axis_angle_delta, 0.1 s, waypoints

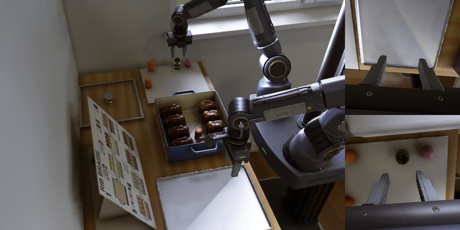R 386 -527 978, 0 -16 -99, -100 0 0, 44. L 392 228 1053, 0 0 -100, -1 -100 0, 53. Base. Camera 729 889 1946, -16 -71 -68, -98 22 0

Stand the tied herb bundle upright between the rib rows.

right position: -0.1 -1.9 -1.9; rotation: -0.87 -0.50 0.00 0.6
left position: 0.0 0.0 0.0; rotation: 0.78 -0.62 0.05 0.3
base: 0.1 0.1 0.0
